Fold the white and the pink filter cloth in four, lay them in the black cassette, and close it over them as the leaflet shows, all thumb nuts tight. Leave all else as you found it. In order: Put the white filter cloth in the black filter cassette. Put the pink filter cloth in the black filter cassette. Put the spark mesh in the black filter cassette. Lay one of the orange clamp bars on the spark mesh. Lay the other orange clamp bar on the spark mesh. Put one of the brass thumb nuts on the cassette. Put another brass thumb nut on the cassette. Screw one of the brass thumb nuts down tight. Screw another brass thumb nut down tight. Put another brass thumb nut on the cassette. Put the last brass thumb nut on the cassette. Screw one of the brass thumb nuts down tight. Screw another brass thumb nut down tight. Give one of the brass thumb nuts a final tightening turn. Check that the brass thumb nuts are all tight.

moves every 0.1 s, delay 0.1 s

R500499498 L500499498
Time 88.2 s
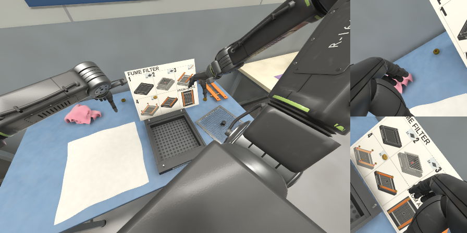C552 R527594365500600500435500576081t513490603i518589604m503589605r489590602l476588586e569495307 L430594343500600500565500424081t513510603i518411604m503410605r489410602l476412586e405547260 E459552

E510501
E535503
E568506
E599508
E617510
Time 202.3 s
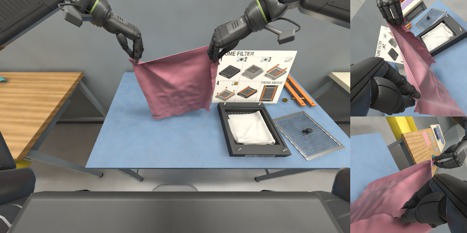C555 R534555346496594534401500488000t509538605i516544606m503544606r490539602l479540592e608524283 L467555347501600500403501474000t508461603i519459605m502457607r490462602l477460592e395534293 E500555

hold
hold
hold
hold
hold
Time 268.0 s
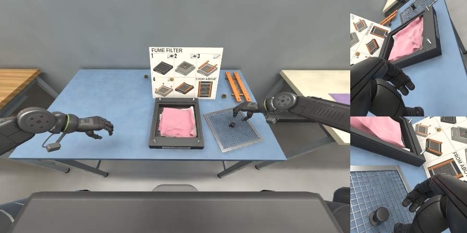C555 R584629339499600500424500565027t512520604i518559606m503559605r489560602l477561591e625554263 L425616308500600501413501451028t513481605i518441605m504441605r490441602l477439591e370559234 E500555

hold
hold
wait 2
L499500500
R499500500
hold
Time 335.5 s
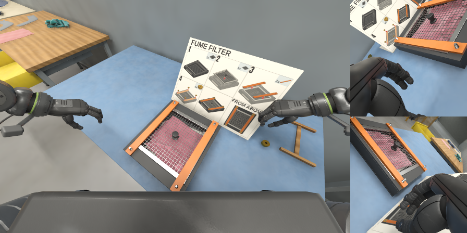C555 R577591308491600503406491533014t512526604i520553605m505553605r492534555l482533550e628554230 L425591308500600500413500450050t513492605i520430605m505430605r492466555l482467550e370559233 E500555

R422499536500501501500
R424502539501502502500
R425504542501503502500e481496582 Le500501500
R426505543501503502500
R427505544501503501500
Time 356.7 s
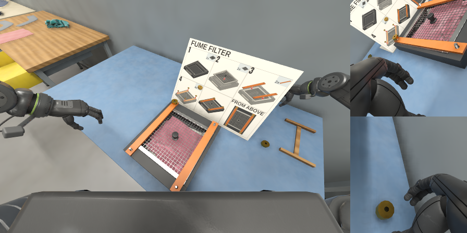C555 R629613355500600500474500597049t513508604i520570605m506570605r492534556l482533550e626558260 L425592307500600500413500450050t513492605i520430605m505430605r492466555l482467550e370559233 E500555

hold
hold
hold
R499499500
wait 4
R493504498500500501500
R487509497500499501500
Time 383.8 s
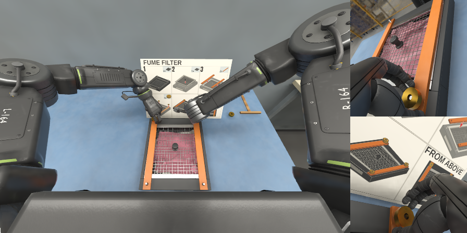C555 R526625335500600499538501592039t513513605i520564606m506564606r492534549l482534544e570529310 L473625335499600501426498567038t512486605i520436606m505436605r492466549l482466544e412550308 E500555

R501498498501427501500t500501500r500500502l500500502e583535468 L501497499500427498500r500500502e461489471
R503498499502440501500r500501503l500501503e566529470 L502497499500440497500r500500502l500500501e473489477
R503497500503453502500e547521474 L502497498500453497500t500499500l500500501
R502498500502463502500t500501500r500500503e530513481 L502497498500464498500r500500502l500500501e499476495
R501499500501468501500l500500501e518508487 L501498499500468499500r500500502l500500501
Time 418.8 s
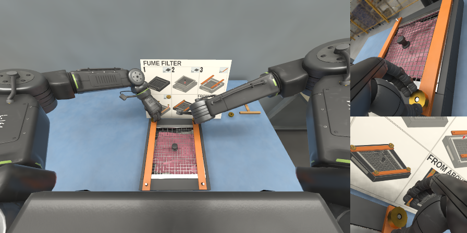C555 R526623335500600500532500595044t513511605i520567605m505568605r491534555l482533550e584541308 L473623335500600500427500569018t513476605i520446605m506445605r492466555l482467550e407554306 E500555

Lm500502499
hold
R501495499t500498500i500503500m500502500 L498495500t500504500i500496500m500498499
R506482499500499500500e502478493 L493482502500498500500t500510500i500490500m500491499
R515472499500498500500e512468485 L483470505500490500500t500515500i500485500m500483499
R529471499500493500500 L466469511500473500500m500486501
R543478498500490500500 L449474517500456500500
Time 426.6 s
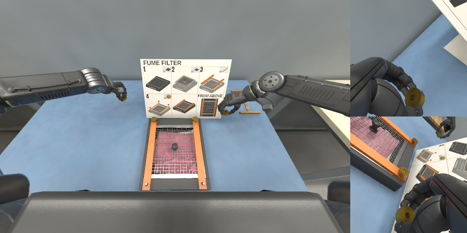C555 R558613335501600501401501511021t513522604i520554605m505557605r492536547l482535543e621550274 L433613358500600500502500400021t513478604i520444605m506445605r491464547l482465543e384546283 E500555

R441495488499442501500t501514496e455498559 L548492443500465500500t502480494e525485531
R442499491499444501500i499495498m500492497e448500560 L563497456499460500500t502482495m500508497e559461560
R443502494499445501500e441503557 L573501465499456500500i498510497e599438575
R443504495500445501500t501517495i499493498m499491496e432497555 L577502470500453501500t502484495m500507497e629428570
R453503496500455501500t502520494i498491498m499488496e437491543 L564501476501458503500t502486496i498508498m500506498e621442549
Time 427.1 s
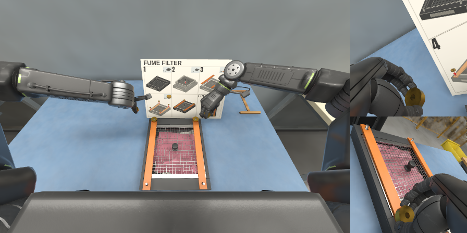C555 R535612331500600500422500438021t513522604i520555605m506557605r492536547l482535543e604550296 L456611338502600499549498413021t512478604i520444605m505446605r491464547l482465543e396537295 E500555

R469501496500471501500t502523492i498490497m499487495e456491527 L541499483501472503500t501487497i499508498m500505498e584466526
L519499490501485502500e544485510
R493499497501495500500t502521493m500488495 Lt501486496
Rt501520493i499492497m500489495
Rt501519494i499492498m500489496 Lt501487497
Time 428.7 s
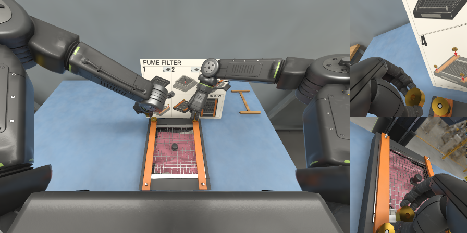C555 R525613331500600500446500416020t513523604i520554605m504557605r492536547l482535543e588547306 L469611333500600500574500433021t512478604i520444606m505446606r491464547l482465543e427522307 E500555

Rt501516495 Lt501491498i499506498m500503499 B494500500
Ri499494498 B483500500
Rt500515496m499491497 Lt501488497i499507498m500504499 B470500500
Lt502486496i499508498m500505498 B458501499
B449501499
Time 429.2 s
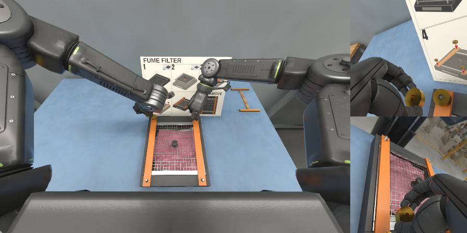C556 R525613329500600499446499416021t513522604i520554605m505557605r492536547l482535543e589546301 L468612332500600500574500433022t512479604i520444605m505445606r491464547l482465543e427521302 E500555

Lt502486496m500506498 B442501499
Rt502517495m500490496 Lt501485496i499509498 B438501500
B435501499
B436501499
Lt502487497 B439500499
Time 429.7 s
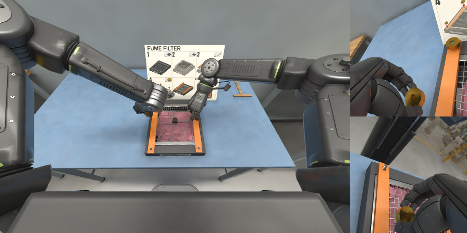C555 R525613330500600500446500416021t513522604i520554605m504557605r492536547l482535543e588547303 L469611333500600500574500433021t512478604i520444606m505445606r491464547l482465543e427522303 E500555

Lt502488497i499508498m500505498 B444500500
Rt501518494i499493498 Lt502489497 B451501500
Rt501519494m500489496 Lt501490498i499507498m500504499 B462501499
Lt501491498m500503499 B473500499
Ri499492498 Li499506498 B485500500
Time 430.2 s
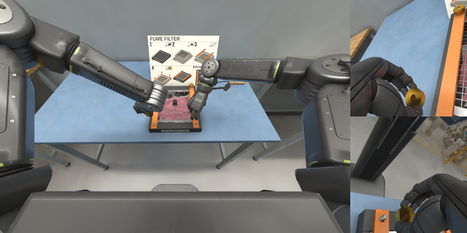C555 R525613332500600500446500416020t513522604i520554605m504557605r492536547l482535543e588547308 L469611334500600500574500433022t512479604i520444606m505446605r491464547l482465543e427522309 E500555

hold
hold
Lt502488497i499507498m500504498
Rt501517495i499493498m500490496 Lt502487497i498508498m500505498
Lt502486496
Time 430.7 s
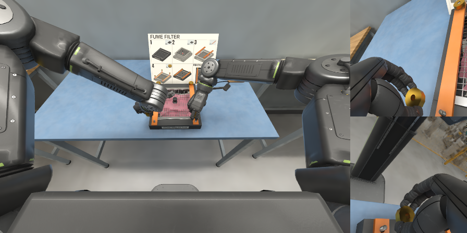C556 R525613331500600500446499416020t513522604i520554605m504557605r492536547l482535543e588547306 L468612333500600500574500433022t512479604i520444605m505446605r491464547l482465543e427522306 E500555

Rt501516495i499494498 Lt502484496i498509498m500505498
hold
Rt501515496m501491496 Li499510497m500506498
Lt501486496
Rt501516495m500490496 Lt501487496i499509497m500505498
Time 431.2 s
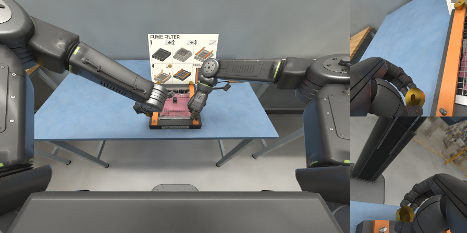C555 R525613331500600500446500416021t513522604i520554605m505557605r492536547l482535543e588547306 L468611333500600500574500433021t513478604i520444606m505446605r491464547l482465543e427522307 E500555

Lt501488497i499508498m500504499
Rt501518494i499493498 Lt501489497i499507498
Rt502519494m500489496 Lt502486496i499508498m500505498
R499500500500498500500 L501501498500499500500
R496505505500488500500e481499509 L505507492500495500500e514500504
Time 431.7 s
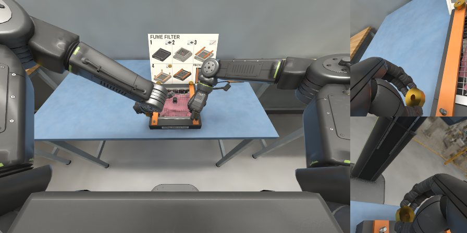C555 R525613331500600500446500416020t513522604i520554605m505557605r492536547l482535543e588547307 L469611333500600500574500433021t512478604i520444605m505446605r491464547l482465543e427522307 E500555

R493511511500478500500e462491516 L509514486500491500500e527500506
R492516513501477500500e455489517 L510520484500491500500e534500507
R494517512501481499500e460492514 L509521486500493500500e534500506
R496513507t501518495e473496509 L506516491e525500504
R498507503501494500500 L503508494500497500500
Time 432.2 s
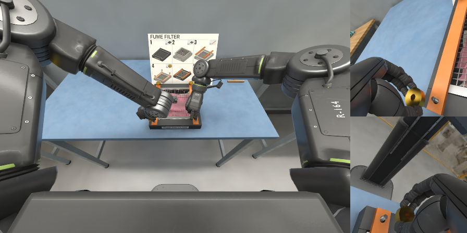C555 R523618335500600500467500405020t513522604i520554605m505557605r492536547l482535543e575544312 L472618329500600500580500440021t512478604i520444605m505446605r491464547l482465543e438522309 E500555

L501503497
Rt501517495i498494498m500490496
Rt501516495
hold
R501499499
R505501497 L501501503
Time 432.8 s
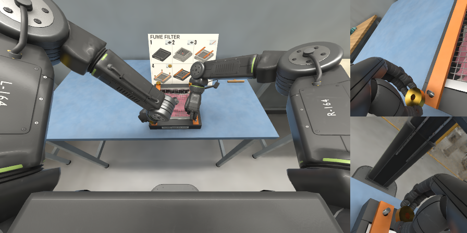C555 R522619335500600500471500404021t513522604i520554605m506557605r492536547l482535543e574544312 L472619328500600500581500441021t512478604i520444605m505446605r491464547l482465543e440522309 E500555

R509502494t502518495i499493498 L502502507
R511504492t502519494m499489496 L503504510t502485496i498509497
R512504492 L503505510
R509505494 L502506508
R506506496 L501506505t502484496i499510497m500506498
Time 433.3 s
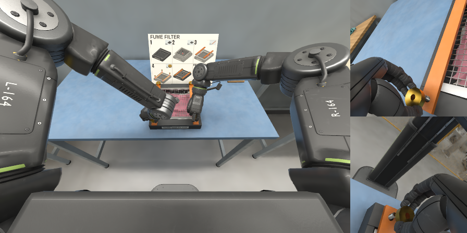C555 R525620334500600500471500404020t513522604i520554605m505556605r492536547l482535543e577544311 L473620331500600500581500441021t512478604i520444605m505446605r491464547l482465543e440523310 E500555

R503507497 L500506502t503482495i499511497m500507498
R502507498 L499507500
R501508498t501518495 L499508499t502483495
R500508499 L499509499t502485495i498510497m500506497
R500506499 Lt501486497m500505498
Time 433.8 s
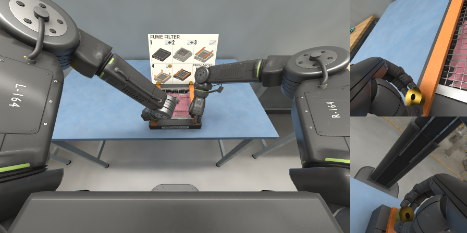C555 R527624333500600500471500404020t513522604i520554605m505556605r492536547l482535543e578546311 L473624332500600500581500441021t513478604i520444605m505446606r491464547l482465543e441526311 E500555

L500503499t501488497i498509498m500504498
Rt501516495i499494498m500490496 Lt502485496m500504499
L500502499
hold
Lt501486496
R499501499500504499500t501519494i499492498m500489496e499499500 L500501499500504500500
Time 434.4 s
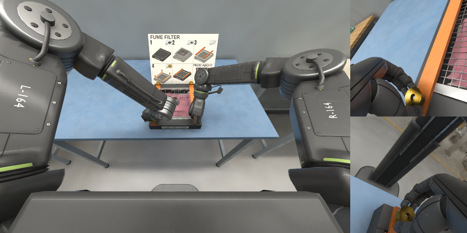C555 R527625333500600500471500404020t513522604i520554605m505556605r492536547l482535543e578547311 L473625333500600500581500441021t513478604i520444605m506446605r491464547l482465543e441527312 E500555

R499501499500523499500t501520494e514499495 L499502500500524500500e487499498
R499501499500546500500e536508485 L499502501500546500500e471498496
R499501499500564500500e554515475 L500502501500564499500t502485496m500505498e448505493
R499501500500573500500t501519494i499493498 L501502500499572499500t502483495i499509497e426518488
R499501501500576501500t501518494i499494498 L501502500500576499500e409531479
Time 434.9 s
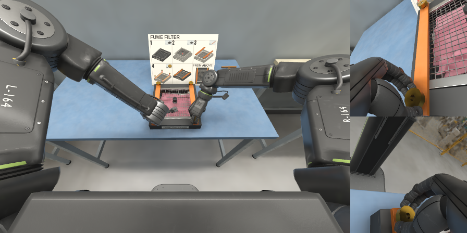C555 R527625333501600501431501428020t512522604i520554605m505557605r492536547l482535543e586548308 L473625334500600500546500411021t512479604i519444605m505446605r491464547l482465543e434526311 E500555

R499501501500575501500t502517495m499489496e544494469 L501501500501575499500t503482495m500505498e409538471
R500500501500565502500t501516495 L501501500502565500500t504479493i499512496m500508497e426534471
R500500501500552503500t500517495 L501501500502553500500t504476492i499514496m499510497e448526475
R500501501500542503500t500519494i499492498 L501501500502543500500t504475491m499511496e465518480
R501501502501538502500t500520493i498491497m500488495e483456503 L501501500501538499500e475511484
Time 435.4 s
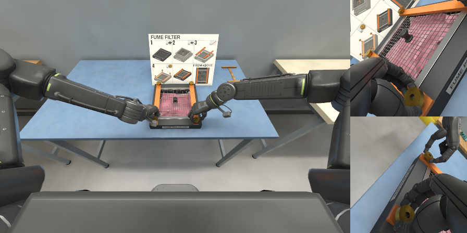C555 R527625334501600500401501513020t514523604i520555605m504556605r492536547l482535543e602542298 L474625334499600500456499410020t511478604i520444605m505446605r491464547l482465543e403538301 E500555

R502501501500533501500e478457505 L501501500500533499500t504477492i498513496m500509497e484505489
R501500500500528501500t499520493e489477502 L501501500500529499500t504481494i498511497m500507498e492500493
R501500499499524501500t498522492i498489497m500488495 L502501500500525499500t504485496i498510497m501505498e498496497
R501500500500523501500t498524492i498488497m500487495 L502501500500523499500t503488497i498509498m501504499e503491500
R501500501501522501500m500486495 L503501499500522500500t502490498i499508498m500503499e508486503
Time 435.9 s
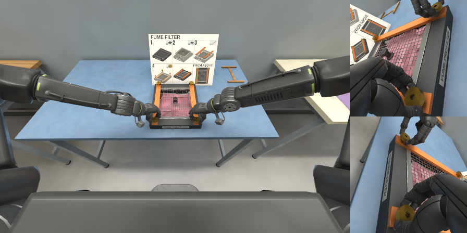C555 R527625333501600499413501549020t513523604i520554605m504556604r492536547l482535543e600536297 L474625334500600500425500434021t513479604i520444605m505446605r491464547l482465543e399537298 E500555

R502500502501523500500t500523492i499490497 L503501498500522500500t501490498i499506498m500502500
R502501502501523500500t500520493i499491497m501488496 L502502498500522500500e522478509
R502501502501523500500t499515495i499494498m501491496 L501501499500522500500t503485496i499507498m500504499e516486507
R502501502501522500500t499512496i499496499m500492497 L501501500500521500500t504481495i499510498m500506498
R502500501501522500500t499511497i498497499m499493497 L502501500501521500500t505478493i499512497m500509497
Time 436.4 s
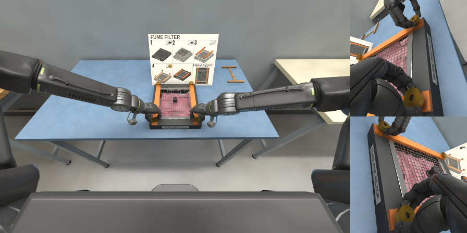C555 R526625333501600499429501570020t513522604i521554605m506557605r492536547l482535543e605545295 L474625334499600499410499456021t511479604i519444605m505446606r491464547l482465543e404531300 E500555

R502500501501523500500t499514496i498496499m499491497 L502501499500522499500t504477492m500509496
R502500501501523500500t500518495i498493498m500490496 L502501499500523499500t503479493m500507497
R503500502501523500500t500521493i498491497m500488495 L502501498500523499500t502482495i499510497m500505498
R503500501501523500500t500522492i498490497m500488495 L502501498500523499500t501484496i499509498m500504499
R503501501500530500500 L502501498500530500500t501486497i499508498m500503499e502527505
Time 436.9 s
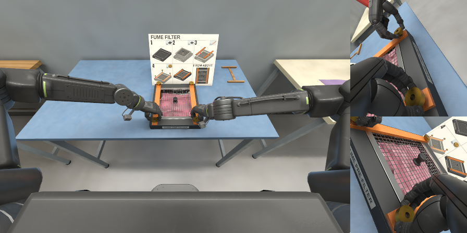C555 R526625333500600500453501588020t513522604i520554605m505556605r492536547l482535543e606551295 L475625334500600500401500484021t513479604i520445605m505447605r491464547l482465543e398543298 E500555

R503501501500546500500t500522493e475510520 L502501498499546500500t501489497i499506498m500502499
R502501501500561500500t500521493e456498533 L503501497499561500500t501492498i499505498m500501499
R502501500500571500500e429465543 L503501497499571499500t501494499i499505499m500501500
R503501500501575499500t499519494i499492498m499489496e409440542 L503501496499576498500t501490498i499507498m500503499e547514531
R505500500501577498500e399433532 L502501496499578499500t502481495i499511497m500507498r500501501l500501501e557502532
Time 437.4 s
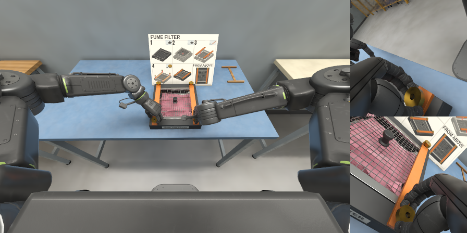C555 R526625333498600497529503596020t512523604i520554605m505557604r492536547l482535543e587546307 L474625333499600501419499559022t513479604i520444605m505446605r491464547l482465543e406554305 E500555

R505499500502568497500t502518495i499493498e413449519 L502500496499567499500t502474491i498514496m499510496e556491529
R505499500502547497500e442471509 L502499497499545500500r500500499l501500500e541490519
L502499497499524500500t503476492r500499499l500500499
Ri499494498m500491497 Lt503478493i499513496m500508497
Rt501518495i499495499m500492498 Lt502481494i499511497m501506498
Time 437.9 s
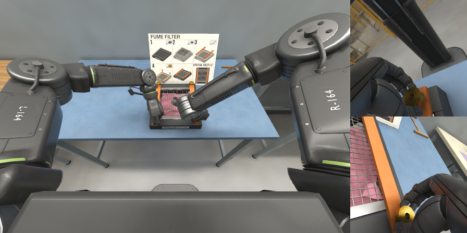C555 R527625334499600500578501563020t513521605i520553605m505555604r492536547l482535543e567533312 L475625333500600500466500594020t512479604i519445605m504447605r492464547l482465543e419551311 E500555

Rt500517495i499496499m500493498 Lt502485496i499508498m501503499
Rt500516496 Lt502489497i499506498m501501499l500499500
Rt500509498i499498499m500496498 Lt501493499i499504499m500501500
Rt500501500i500499500m500499500e496497500 Lt500499500i500501500m499501500l500501500
R502500498500499499500t500499500i500501500m500501500 L501500498500499500500t500501500i500499500m499500500l500501500
R502500498500498500500t500499500i500502500m500502500e492492499 L500499499500498500500i500498500m500499500
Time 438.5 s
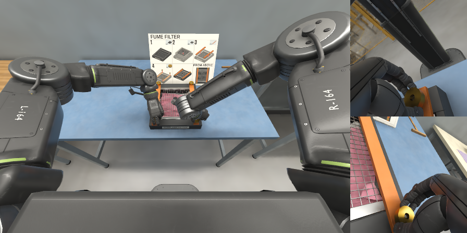C555 R527625334500600500579500561022t513520605i520554605m506556605r492536547l482535543e565532312 L475625332500600500468500595023t512481605i520444605m505446606r492464547l481465543e420551311 E500555

R501500498500488500500t500499500i500503500m500503500e496489497 L500499499500488500500t500501500i500497500m500497500
R501499499500467500500t499499500i500503500m500503500 L499498500500467500500t500501500i500497500m500497500
R500498499500446500500t499494499i500509500m500508500r500500501l500499502e531492491 L499498500500446500500t500506500i500492500m500490500r500500501l501501502e463496481
R499498497500432500500t499494499r500498505l500499503e558506487 L498498500500432500500t501507500m500490500r500502505l501501504e452498473
R499498496500426500500r500499503e580522480 L499497499500426500500t501504500r500501503l501501504
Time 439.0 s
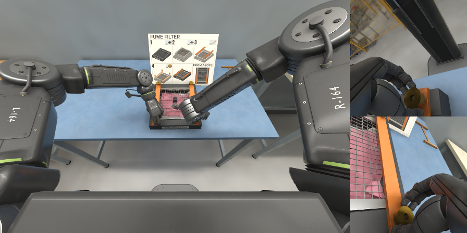C555 R527625334500600499552501586035t513514605i521561605m506562605r492536548l482534544e571528309 L475625333499600500436499577034t512485605i520438605m505440606r492464548l481466544e410550307 E500555

R500499496500424501500t500499500i499503500r500498505l501499504e589534471 L499498499500424499500r500502505
R501498498501431501500t500501500r500499504e581535467 L500497499500431498500t500499500r500501504e466484473
R503498499502447501500r500499504l501499503e560527471 L500497498500447498500r500501504l500500501
R502497500503462501500e539519478 L501496498500462497500r500500502l500500501
R501498500502472501500t500501500l500500501 L501497498500473498500l500500501
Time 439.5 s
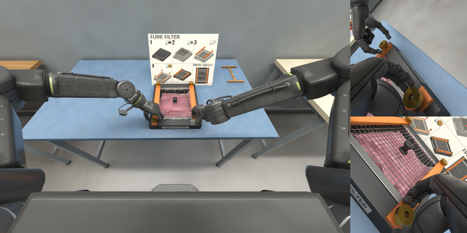C555 R526625333501600498471502596040t513512604i520565605m506565605r492534554l482533549e594537301 L473625333498600500400498503040t513487605i520435605m505434605r492466554l482467547e398545299 E500555

R500499500501477501500r500500501e516507489 L500498499500477499500l500500501
R500499499500479501500e512505491 L500499499500479500500l501500501e515468504
R501499499500480501500 L500499498500480500500l501500501e521466506
R501499498500479501500e506500495 L501499497500480500500l501500501e513478503
R501499499500479501500e504497496 L501499496500480500500l500500501
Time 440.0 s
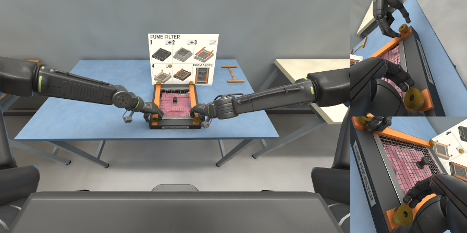C555 R526624333501600500440501580040t513513604i520565605m506565605r492534555l482533550e602540296 L474625333499600500405499469040t513487605i520435605m505434605r492466555l482467549e402534299 E500555

R500499499500478501500e500494498 L501499497500479499500
R499499499500478500500 L500499499501477499500
R498499499500478500500 L499499501501476499500
R499499499500477500500e476470510 L498499501501476500500
R501499500501478500500e481479508 L499499501501477500500
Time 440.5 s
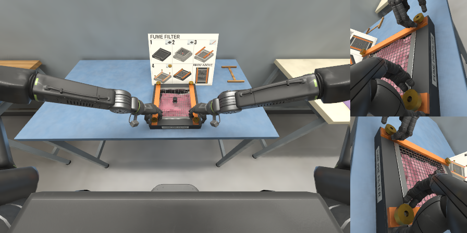C555 R526624333500600499417501556040t513513604i520565605m506565605r492534556l482533550e599534297 L474624332500600499419499441040t513487605i520435605m505434605r492466555l482467550e395542296 E500555

R501499502501476500500e500506502 L500499500501474500500
R500500501501469500500 L501499500501467500500
R500500499500460500500 L501499499501460500500
R500498497499452501500 L501499500501453500500
R501498497499442502500 L501499499501444500500e527514524
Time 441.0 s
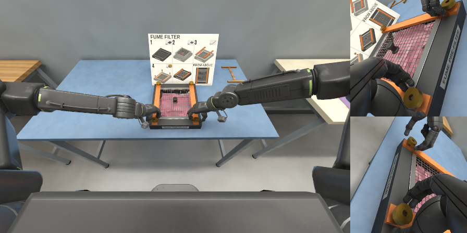C555 R527625334503600500403502526040t513513604i520565605m506565605r492534556l482533550e601540297 L474624333499600499445499416040t513487605i520435605m505434605r492466555l482467550e394550296 E500555

R500498498499434503500 L501499499501435500500e546500535
R499498498499428503500e466525527 L501500498500429500500e572465544
R498498498499425502500e454514532 L501499499501426501500e595438543
R498499498499423502500e443498534 L498498500502424502500e604431532
R499498498499428501500e438486531 L496496501502428504500e593445519
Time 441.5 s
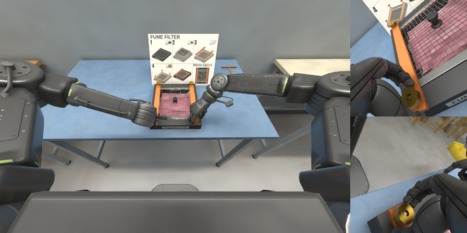C555 R527625333501600500424501435040t513513604i520565605m506565605r492534556l482533550e591554305 L475625332502600497536497407040t513487605i520435605m505434605r492466555l482467550e421540311 E500555

R499498499500448500500 L496495501502447503500e564466508
hold
hold
L500499498500495501500
hold
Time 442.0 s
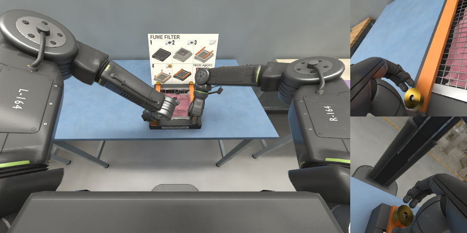C555 R526624333499600500469500405040t513513604i520565605m506565605r492534556l482533550e580550311 L474624333501600500580500440040t513487605i520435605m505434605r492466555l482467550e436532313 E500555

L500500499
hold
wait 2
L499499499
hold
hold
